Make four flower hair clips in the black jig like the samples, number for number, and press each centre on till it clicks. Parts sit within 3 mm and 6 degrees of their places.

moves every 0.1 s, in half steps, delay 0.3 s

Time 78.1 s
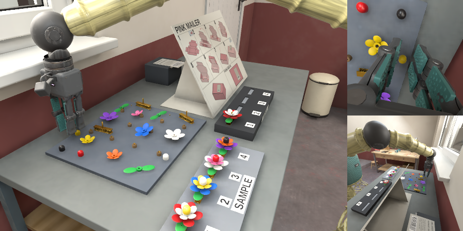C529 R435590400500600500413500550023e541499448

hold
R500498500
R500498500500500500477
hold
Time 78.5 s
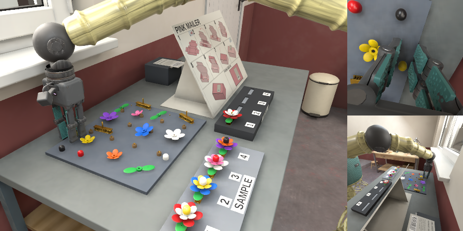C529 R435595400500600500413500550023e540502449

R500500500
hold
hold
hold
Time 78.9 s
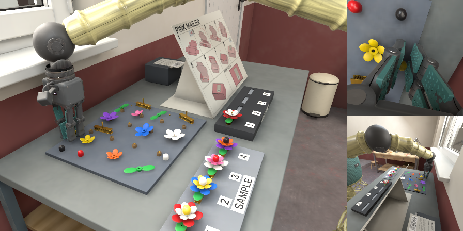C529 R435594400500600500413500550013e540502449

R500486500
R500468500
R500442500
R502428498
R512430499e516464509
R528444502
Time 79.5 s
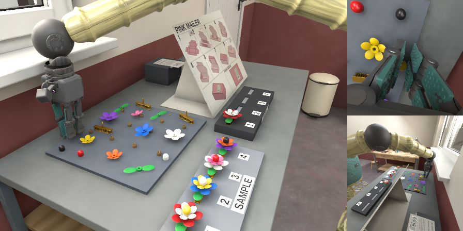C529 R435591400500600500413500550012e541500449

R554460505
R580472506
R600482508e554444565
R608492508e556452567
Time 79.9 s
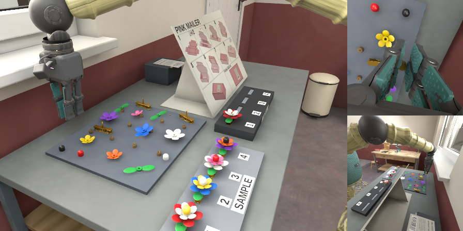C529 R438578401500600500413500550012e544492451

R610500510e557454563
R610500510e555456557
R610500508e555460551
R608500508e555466549
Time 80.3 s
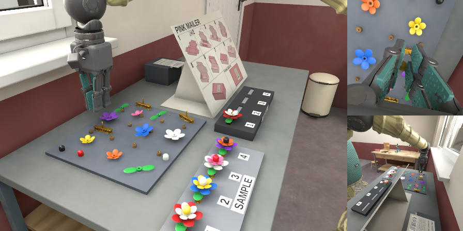C529 R457574402499600500413499550012e555480464

R610502510e557468547
R610500510e558470545
R610500510e558472541
R608500508e556474539
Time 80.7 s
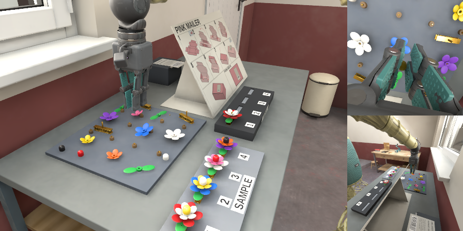C529 R480574405499600500413499550012e568470475

R608500508e556476539
R608500510e558478537
R610502510e560480535
R608506510e556484533
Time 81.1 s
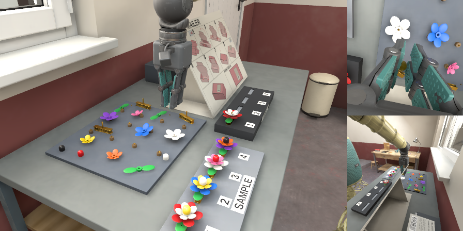C529 R504574407499600500413500550012e580464485

R598514507e546490529
R584522507e535496522
R556528505e515502513
R528526502e500506504
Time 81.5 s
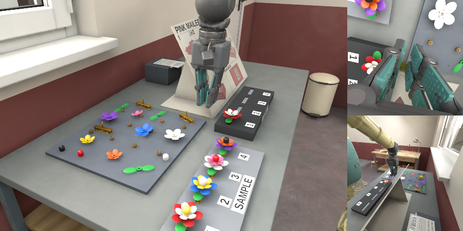C529 R527574410499600500413500550012e593459493

R510518501e494504500
Re496502500
hold
hold
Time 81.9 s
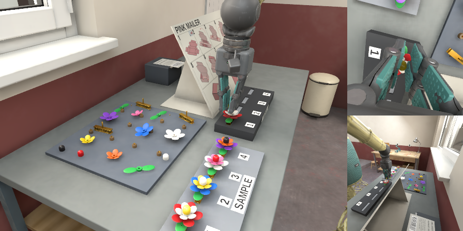C529 R539579411500600500413500550012e598459496

R504502506
R507504512
R507506514
R505506510
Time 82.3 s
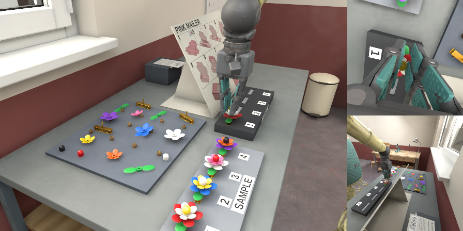C529 R540580411500600500413500550012e597459496

R504508504
R502508500
R500508500
R500506500
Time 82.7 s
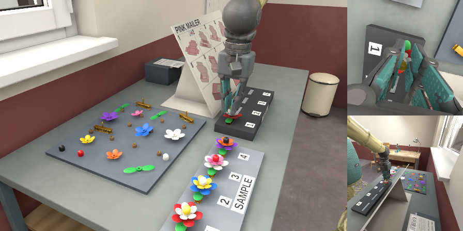C529 R541581414500600499413500550012e599460498

R500506500
hold
R500502498
hold
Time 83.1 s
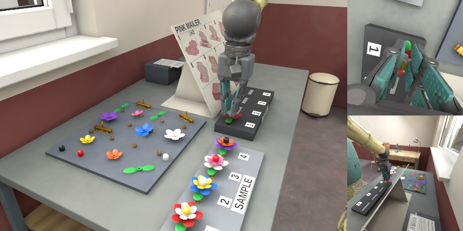C529 R541583414500600500413500550012e598460498

hold
R500500500
hold
hold
